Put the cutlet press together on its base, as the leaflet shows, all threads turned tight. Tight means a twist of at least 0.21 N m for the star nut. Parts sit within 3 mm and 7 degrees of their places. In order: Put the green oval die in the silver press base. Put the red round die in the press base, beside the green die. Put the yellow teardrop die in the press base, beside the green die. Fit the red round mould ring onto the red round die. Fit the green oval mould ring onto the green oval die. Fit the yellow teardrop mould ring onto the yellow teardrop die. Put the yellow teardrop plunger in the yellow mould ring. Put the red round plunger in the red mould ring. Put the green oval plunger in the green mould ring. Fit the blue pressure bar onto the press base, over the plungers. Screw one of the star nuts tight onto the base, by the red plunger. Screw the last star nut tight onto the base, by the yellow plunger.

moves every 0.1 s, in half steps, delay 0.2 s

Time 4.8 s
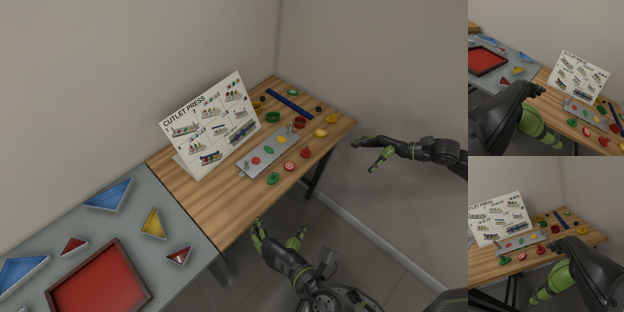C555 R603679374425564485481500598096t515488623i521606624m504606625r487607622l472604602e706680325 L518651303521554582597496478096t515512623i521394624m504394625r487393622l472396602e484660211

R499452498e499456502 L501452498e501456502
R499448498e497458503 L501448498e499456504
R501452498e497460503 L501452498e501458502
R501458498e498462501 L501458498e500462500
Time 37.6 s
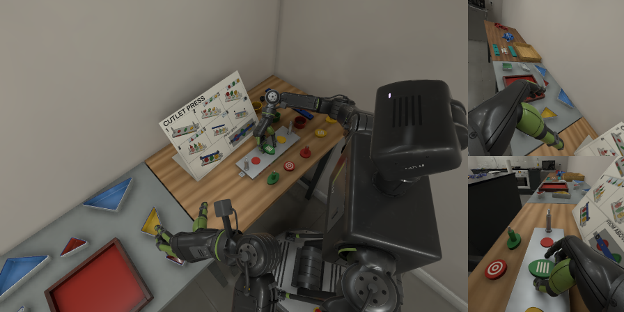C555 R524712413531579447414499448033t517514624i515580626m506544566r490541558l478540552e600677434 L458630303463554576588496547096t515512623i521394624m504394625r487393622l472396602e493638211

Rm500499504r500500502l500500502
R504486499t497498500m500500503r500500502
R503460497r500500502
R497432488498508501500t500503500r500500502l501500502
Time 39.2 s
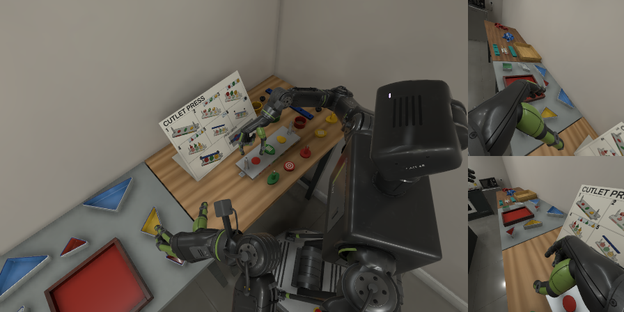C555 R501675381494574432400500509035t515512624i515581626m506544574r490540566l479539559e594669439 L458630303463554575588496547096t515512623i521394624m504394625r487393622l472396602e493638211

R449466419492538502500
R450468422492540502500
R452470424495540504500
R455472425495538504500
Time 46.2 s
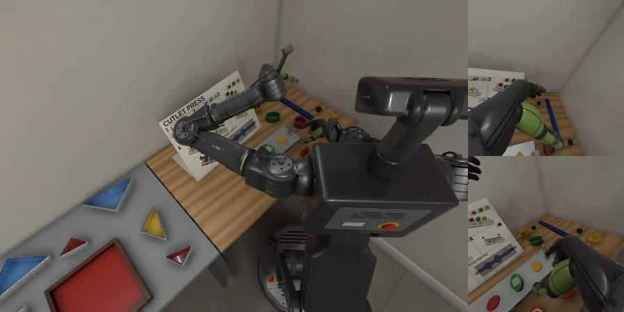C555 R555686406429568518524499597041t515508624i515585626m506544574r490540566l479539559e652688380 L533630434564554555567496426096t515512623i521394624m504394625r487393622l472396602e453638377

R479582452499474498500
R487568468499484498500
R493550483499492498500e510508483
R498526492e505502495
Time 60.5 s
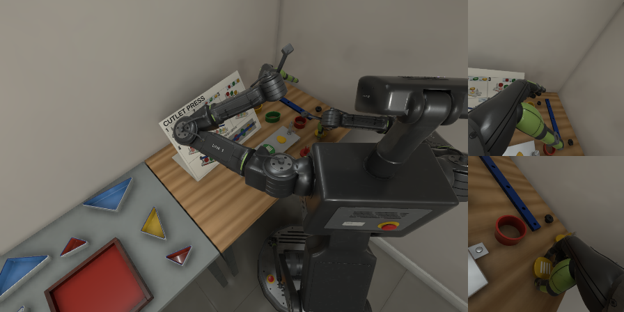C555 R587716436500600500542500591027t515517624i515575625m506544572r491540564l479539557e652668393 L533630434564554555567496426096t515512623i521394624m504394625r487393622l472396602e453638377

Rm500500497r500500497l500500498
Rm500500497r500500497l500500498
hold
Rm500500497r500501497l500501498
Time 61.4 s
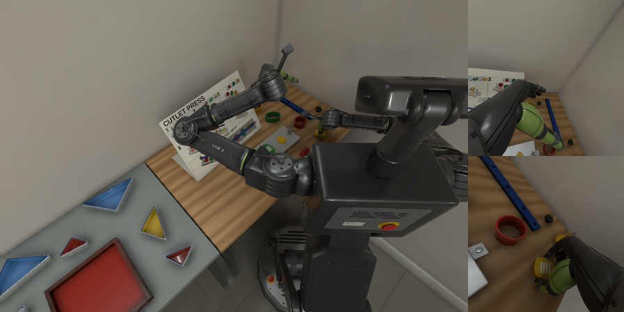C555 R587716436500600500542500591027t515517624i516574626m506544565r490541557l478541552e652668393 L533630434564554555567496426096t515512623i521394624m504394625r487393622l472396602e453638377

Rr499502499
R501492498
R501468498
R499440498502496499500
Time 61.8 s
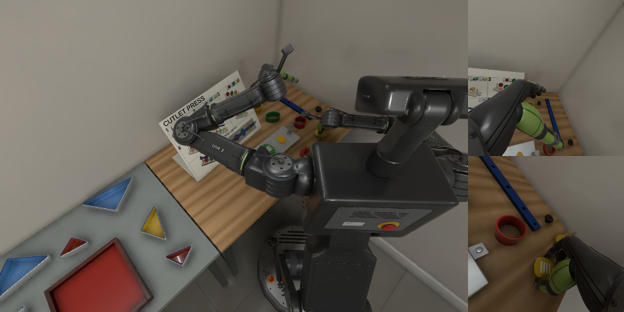C555 R587716435500600500542500591027t515517624i515574625m506545563r490543556l478542551e652668393 L533630434564554555567496426096t515512623i521394624m504394625r487393622l472396602e453638377

R490416494502484499500
R483406492500474500500
R481416493500468500500
R479434491500464500500
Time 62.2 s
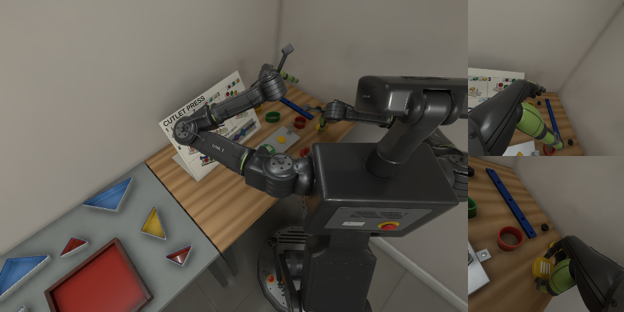C555 R585702435500600500534500594027t515517624i515574625m506545563r490543556l478542551e652663395 L533630434564554555567496426096t515512623i521394624m504394625r487393622l472396602e453638377

R477448492500462500500
R477458492500462500500
R477464492500462500500
R477468492500462500500
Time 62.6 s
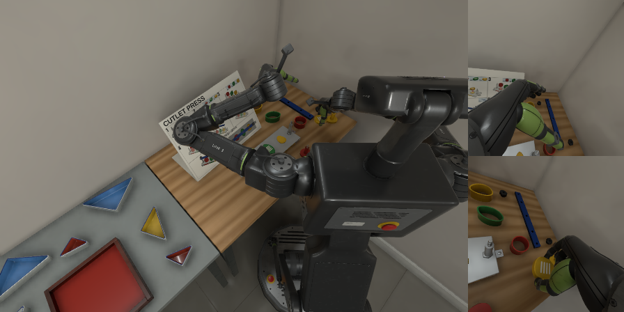C555 R580689434500600500508500600027t515517624i515574625m506545563r490543556l478542551e653656397 L533630434564554555567496426096t515512623i521394624m504394625r487393622l472396602e453638377

R477472492502464499500e505482503
R477476492502464499500e507482502
R477480492500462500500
R477482492501462502500
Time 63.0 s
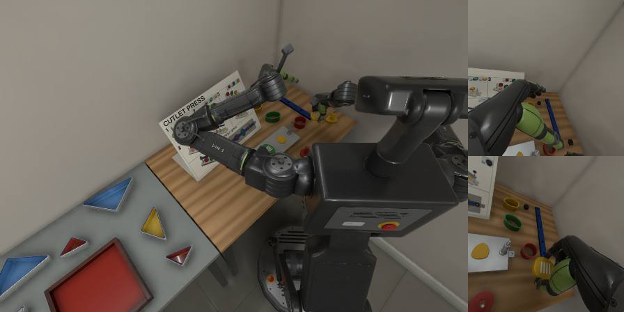C555 R575682433501600500480500598027t515517624i515574625m506545563r490543556l478542551e654652398 L533630434564554555567496426096t515512623i521394624m504394625r487393622l472396602e453638377

R477486492501464502500
R477486492500464500500
R477488492500464500500
R477492492500462500500
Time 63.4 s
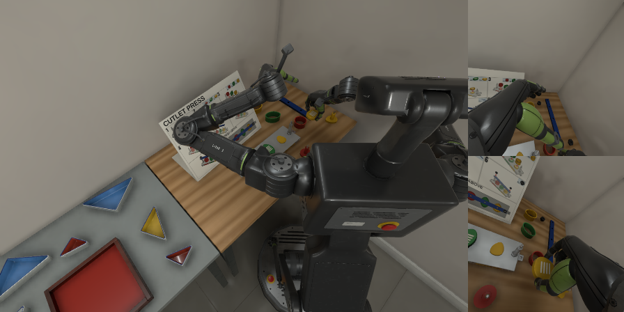C555 R569679432500600500453500588027t515517624i515574625m506545563r490543556l478542551e655650398 L533630434564554555567496426096t515512623i521394624m504394625r487393622l472396602e453638377

R477494492500462500500
R478496494500464500500
R477498492501464502500
R477500492501464502500
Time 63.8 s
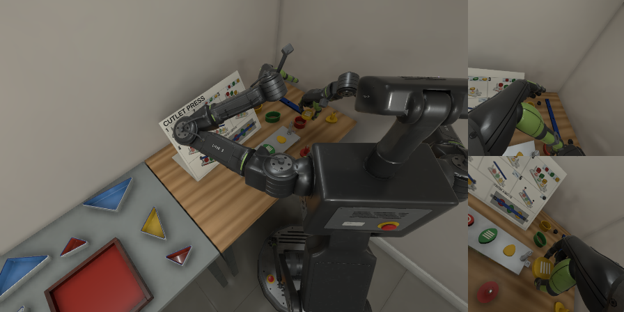C555 R563678430501600500430500571027t515517624i515574625m506545563r490543556l478542551e654649399 L533630434564554555567496426096t515512623i521394624m504394625r487393622l472396602e453638377

R477502492500462500500
R477504492500462500500
R477506492502464499500
R478508494502464499500
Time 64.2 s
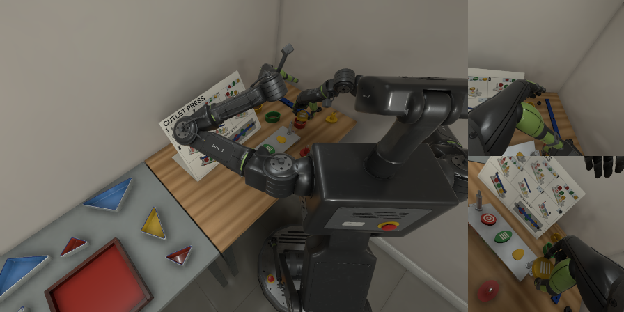C555 R558679429500600500413500549027t515517624i515574625m506545563r490543556l478542551e651650400 L533630434564554555567496426096t515512623i521394624m504394625r487393622l472396602e453638377

R478510494500462500500
R477514492501462502500
R477516492501464502500
R478520494502464499500
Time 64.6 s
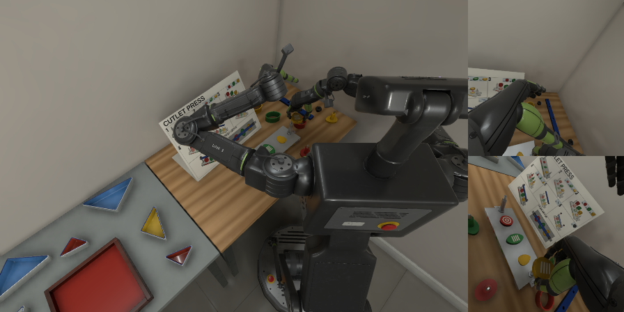C555 R553681428500600500403500526027t515517624i515574625m506545563r490543556l478542551e646652401 L533630434564554555567496426096t515512623i521394624m504394625r487393622l472396602e453638377

R478524494502462499500
R477530492500462500500
R477536492500464500500
R478546494502464499500
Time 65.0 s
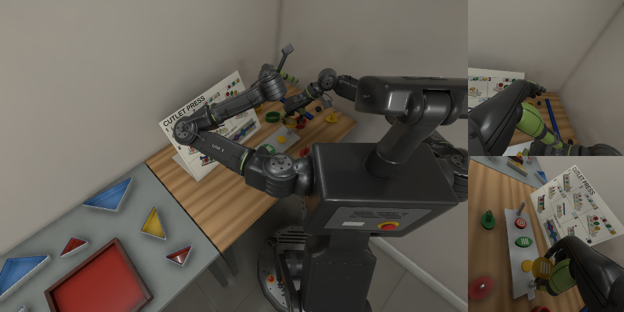C555 R547686427500600500400500494027t515517624i515574625m506545563r490543556l478542551e639654401 L533630434564554555567496426096t515512623i521394624m504394625r487393622l472396602e453638377

R478562496502464499500
R480574495502468499500e458514497
R488568495500480500500e475504499
R497546497500492500500e490496501
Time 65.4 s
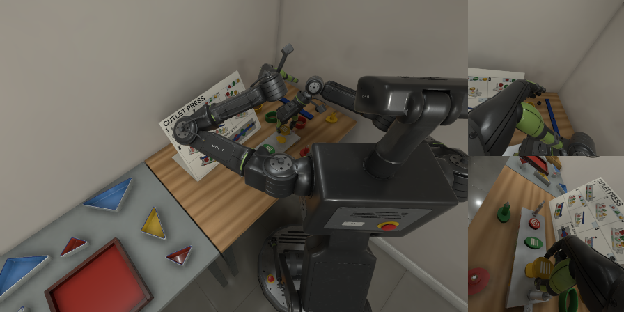C555 R541699426500600500406500467027t515517624i515574625m506545563r490543556l478542551e629659401 L533630434564554555567496426096t515512623i521394624m504394625r487393622l472396602e453638377

R501522498t502514498i501487498l500500499
R501504498502500501500
hold
hold
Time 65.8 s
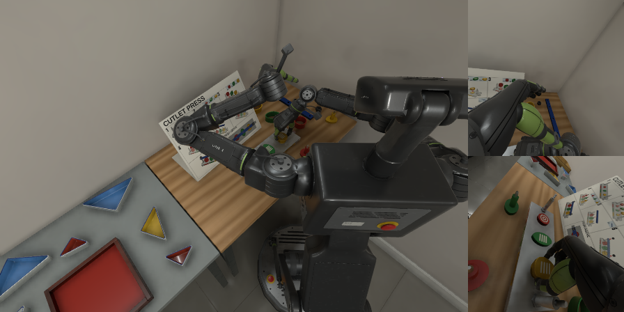C555 R540708426500600500408500461027t515517624i515574625m506545563r490543556l478542551e626659401 L533630434564554555567496426096t515512623i521394624m504394625r487393622l472396602e454638377

R504498499500500500500
R503502497500496500500
R505506496500494500500e494494502
R503508497500494500500e496492501
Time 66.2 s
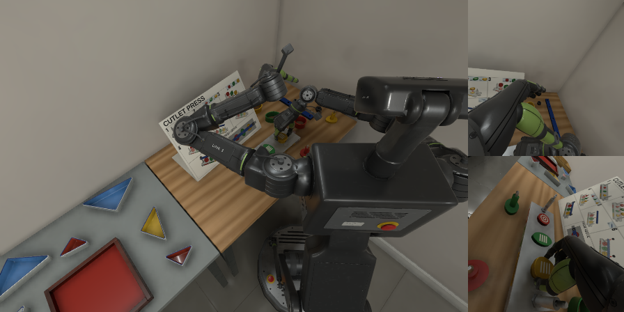C555 R540708426500600500408500461027t516517624i515575625m506545563r490544556l478542550e626659401 L533630434564554555567496426096t515512623i521394624m504394625r487393622l472396602e453638377

R504508499e497492503
R501510498e498496501
R501508498e498500499
R501508498e498500499
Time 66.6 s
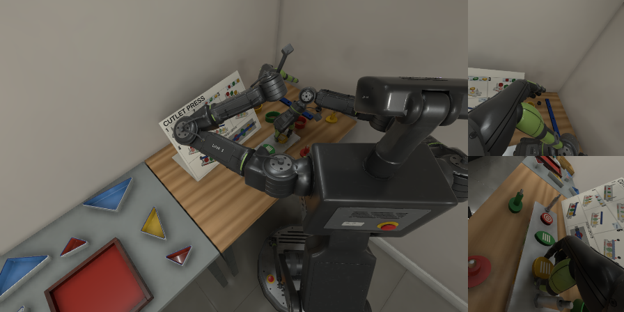C555 R540710426500600500410500457027t516517624i515575625m506545563r490544556l478542550e626658401 L533630434564554555567496426096t515512623i521394624m504394625r487393622l472396602e453638377

R501506498t499514498e498500499
Re498500499
hold
hold
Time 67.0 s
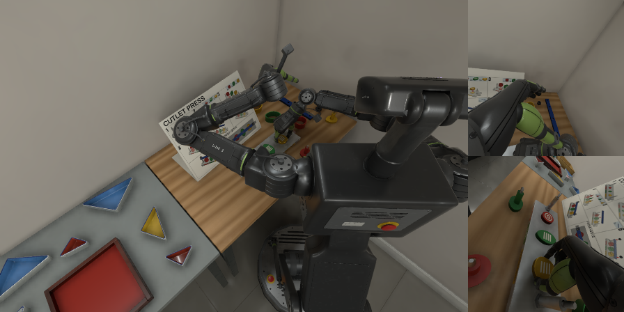C555 R540711426500600500409500457027t516517624i515574625m506545563r490544556l478542550e626658401 L533630434564554555567496426096t515512623i521394624m504394625r487393622l472396602e453638377

R501498498
hold
hold
hold
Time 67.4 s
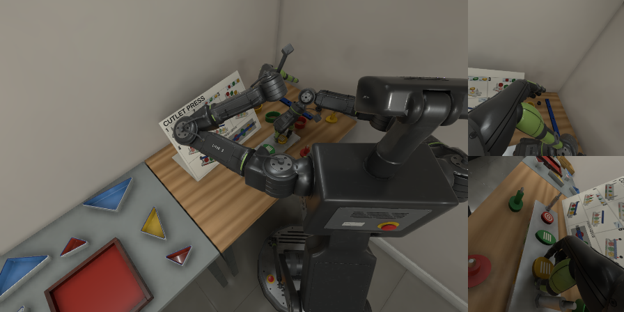C555 R540711426500600500409500457027t515517624i515574625m506545563r490544556l478542550e625657401 L533630434564554555567496426096t515512623i521394624m504394625r487393622l472396602e453638377

hold
R503500497t500507499i501493499
R503502497t501500500i500499500
Rt500498500i500502500
Rt500496500i500504500
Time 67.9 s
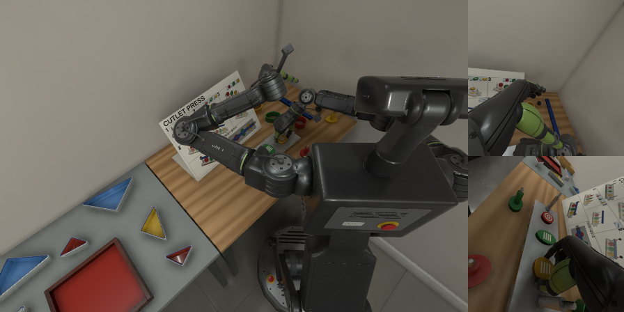C555 R540711426500600500409500457028t515517624i515575625m506545563r490544556l478542550e626658401 L533630434564554555567496426096t515512623i521394624m504394625r487393622l472396602e453638377

Rt500490500i500511500m500499503r500499502l500499501
Rt500483500i500518500m500499506r501497504l501498505
Rt500483499i500519499r500498506l501499504
Rt500487499i501514499m500500506r500499504l501498504
Rm500500505r500500502l501499504
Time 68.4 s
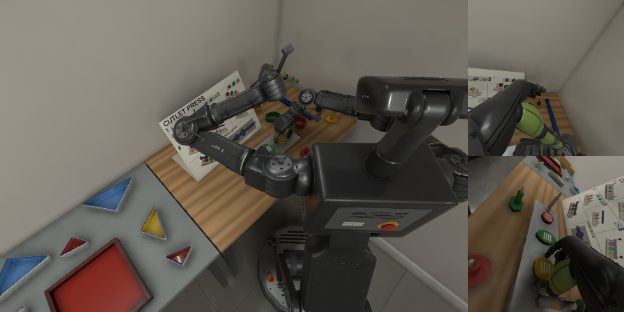C555 R540711425500600500410500457042t515508625i515585626m506544566r490542557l478540552e626658401 L533630434564554555567496426096t515512623i521394624m504394625r487393622l472396602e453638377

R501500498i500497500m500500505r500500502l501499504
Rt500503500i500493500r500499505l500500504
Rt500507501i500493501m500500501r500499504l500500502
Rt500514502i500489502m500500498r500499500l500501499
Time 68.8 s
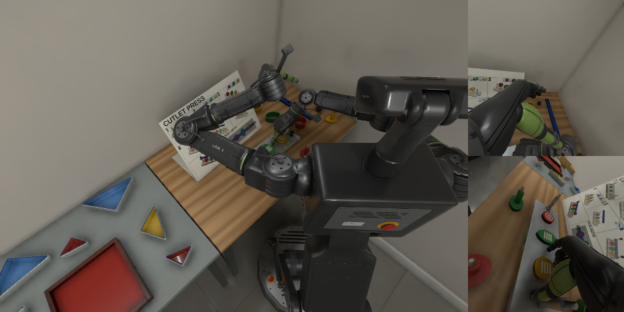C555 R540712425500600500410500457060t515495624i515598625m506544573r490541562l479539557e625658401 L533630434564554555567495426096t515512623i521394624m504394625r487393622l472396602e453638377

Rt501518501i501485501m500500497r500500497l501501497
Rm500500497
Rt501512500i501490500m500500497r500500497l501501497
R504488499500502500500t500504500i500498500m500500497r500500497
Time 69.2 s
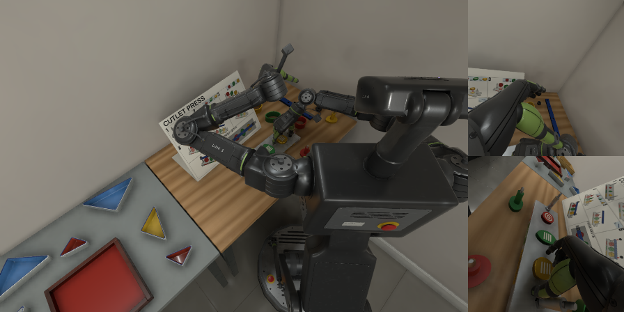C555 R540711425500600500409500457046t515504625i515588626m506544572r490540564l478539558e625658401 L533630434564554555567496426096t515512623i521394624m504394625r487393622l472396602e453638377

R504464499498504501500t500499500i500502500m500500497l500500498
R507444504496510499500t499493499i499507499m500500505r500500502l500500502
R516440512491522496500t499490499i499511499r500500503
R521448517486530495500l500500502
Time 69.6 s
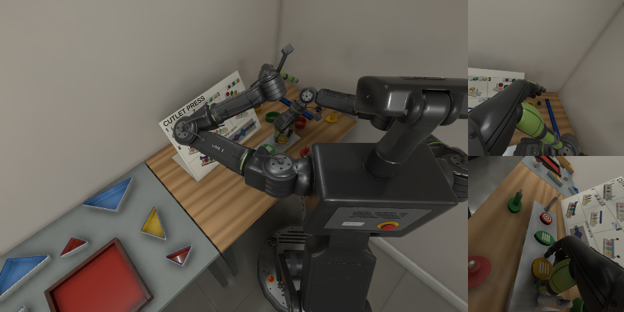C555 R541710426500600500409500458033t516514625i516579626m506544569r490540561l479540555e626656402 L533630434564554555567495426096t515512623i521394624m504394625r487393622l472396602e453638377

R524460518484532496500t500495500i500505500r500500502l500500502
R522470521485532498500r500500502e518480504
R522478521485532498500r500500502
R522482521483532498500r500500502l500499501
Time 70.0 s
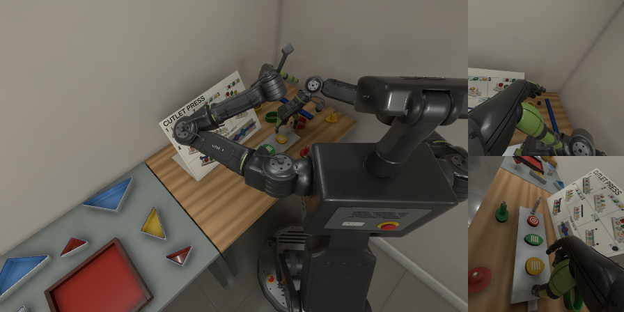C555 R544698429502600491403500478048t515504624i515591625m506544574r490540563l478540557e630651403 L533630434564554555567496426096t515512623i521394624m504394625r487393622l472396602e453638377

R524486520484532500500
R524488518484532500500
R524488518484532502500
R524490518486532504500
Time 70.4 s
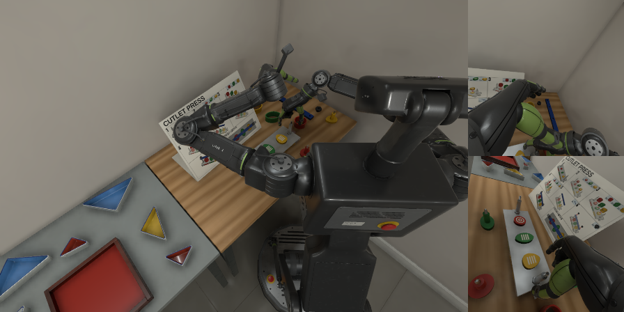C555 R548694433500598480400500499050t515503624i515591625m506544574r490540566l478539559e635649403 L533630434564554555567496426096t515512623i521394624m504394625r487393622l472396602e453638377

R524494518486532504500
R524496518485532504500
R524496518485530504500e524500496
R526496518485530506500e528500495
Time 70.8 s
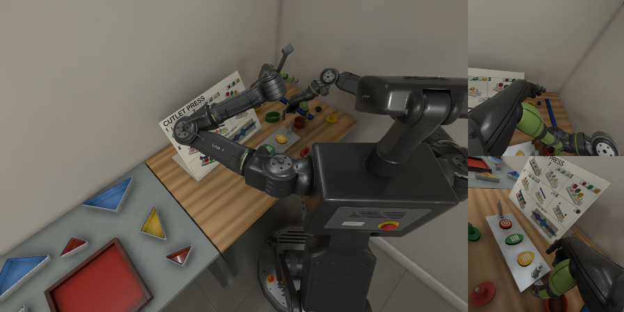C555 R553692438491594468404500527050t515503624i515591625m506544574r490540566l478539559e641649402 L533630434564554555567496426096t515512623i521394624m504394625r487393622l472396602e453638377

R526498518486532508500
R526502518486532508500
R526502518488532509500
R525504516488532509500
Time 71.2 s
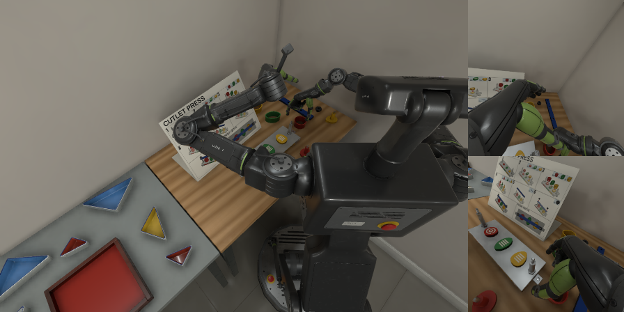C555 R558692442478590461413500549050t515503624i515591625m506544574r490540566l478539559e647650401 L533630434564554555567496426096t515512623i521394624m504394625r487393622l472396602e453638377

R525506516489532511500
R526508518489532511500
R526510518489532511500
R525512516491532513500
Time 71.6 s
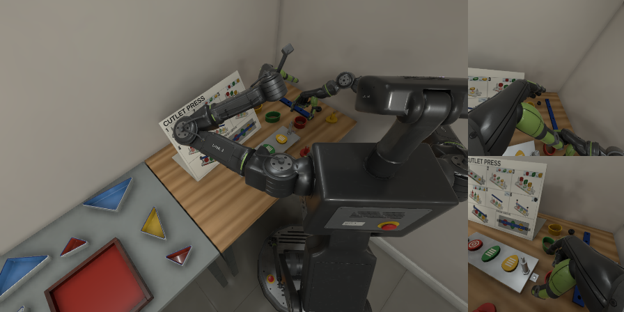C555 R562693446462584460427500569050t515503624i515591625m506544574r490540566l478539559e655653398 L533630434564554555567496426096t515512623i521394624m504394625r487393622l472396602e453638377

R525516514491532513500e531512483
R525524514492532515500e528514482
R525530514492530515500
R522536513495526512500
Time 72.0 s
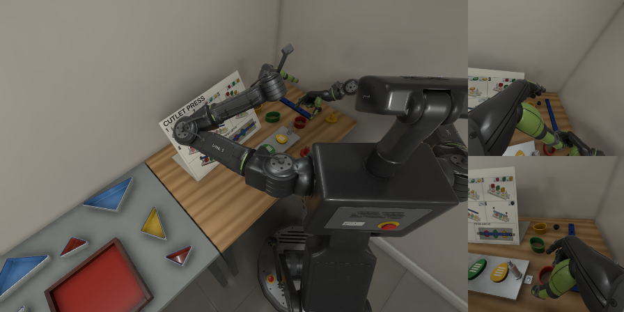C555 R567696450448578465444500583050t515503624i515591625m506544574r490540566l478539559e662656394 L533630434564554555567496426096t515512623i521394624m504394625r487393622l472396602e453638377

R515540508496518509500
R509530502499510504500
R504512499
hold
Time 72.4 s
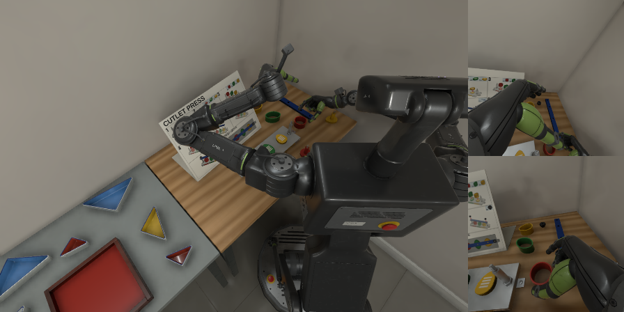C555 R571704454433570474463500593050t515503624i515591625m506544574r490540566l478539559e665661390 L533630434564554555567496426096t515512623i521394624m504394625r487393622l472396602e453638376

R499498498500500500500
hold
R497502497
R490512494
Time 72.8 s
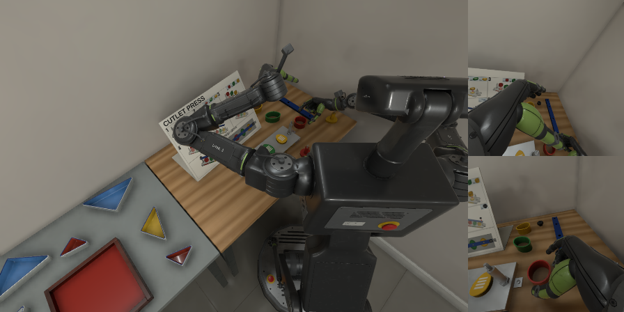C555 R571706454432569475465500594050t515503624i515591625m506544574r490540566l478539559e666662390 L533630434564554555567496426096t515512623i521394624m504394625r487393622l472396602e453638376

R487522491
R487524491
R490518492
R493510496
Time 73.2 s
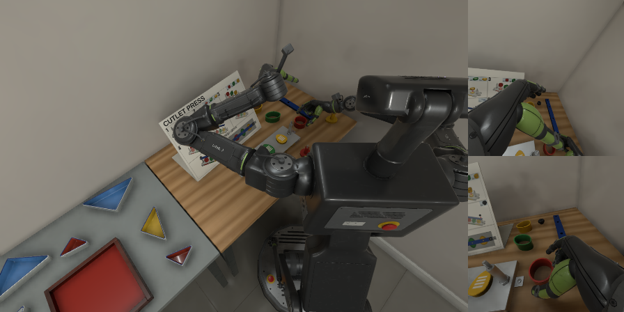C555 R569709454433569475465500594050t515503624i515591625m506544574r490540566l478539559e664664390 L533630434564554555567496426096t515512623i521394624m504394625r487393622l472396602e453638376

R497506497
hold
hold
hold
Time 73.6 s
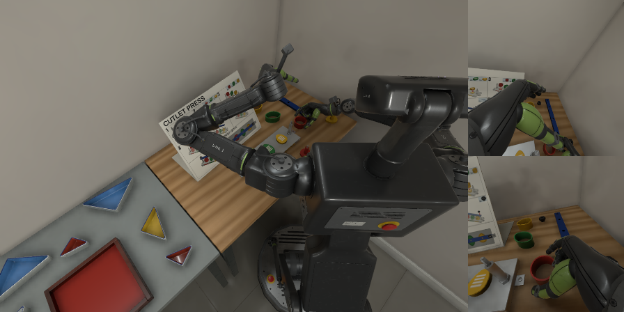C555 R567712453433569475465500594050t515503624i515591625m506544574r490540566l478539559e662666390 L533630434564554555567496426096t515512623i521394624m504394625r487393622l472396602e453638376

hold
hold
R503496497
hold
R501496498
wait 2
Rt500505500i500494500
hold
Rt500505500i500494500
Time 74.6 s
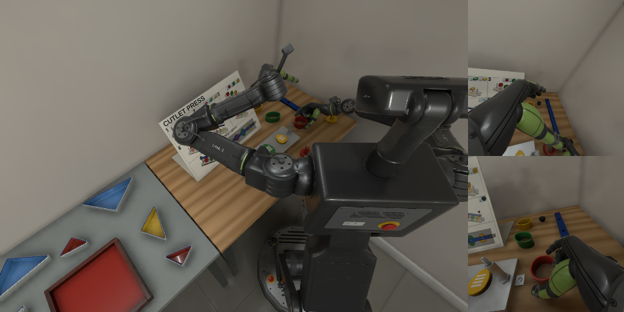C555 R567712453433569475465500594050t515503624i515591625m506544574r490540566l478539559e663666390 L533630434564554555567496426096t515512623i521394624m504394625r487393622l472396602e453638376

Rt500504500i500494500
Rt500504500i500494500
Rt500504500i500495500
Rt500504500i500499500
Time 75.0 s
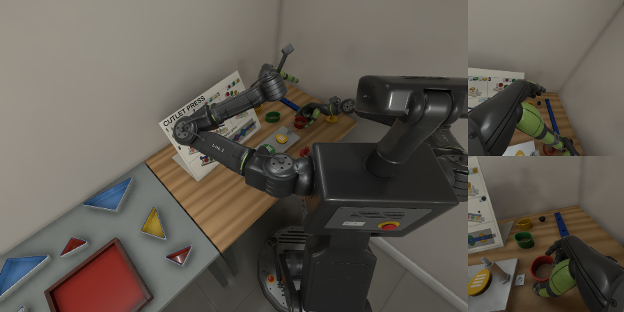C555 R567712453433569475465500594041t515508624i515584625m506544574r490540566l478539559e663666390 L533630434564554555567496426096t515512623i521394624m504394625r487393622l472396602e453638376

Ri500496500m500500499
Rt501508500i501491500m500500497r500500498l501500498
Rt501512499i501486498r500500497
Rm500500497l501501497
Rt501515499i501486498m500500497r500500497
Ri501487499m500500497r500500497l501501498
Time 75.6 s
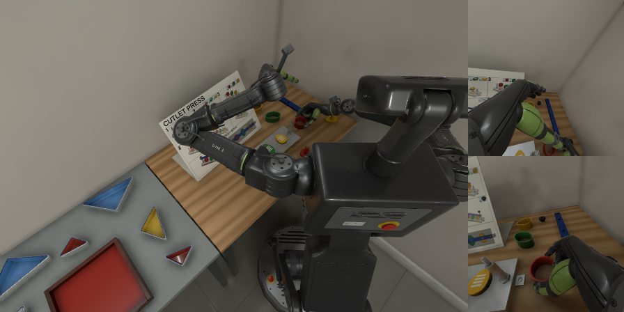C555 R567712453433569475465500594036t515510624i515579625m506544572r490540564l479539558e663666390 L533630434564554555567496426096t515512623i521394624m504394625r487393622l472396602e453638376

Rm500500497r500500497l500500498
Rm500500497r500500497l500500498
R501492498
R501470496m500500497r500501497l500501498
R498444494e511462511
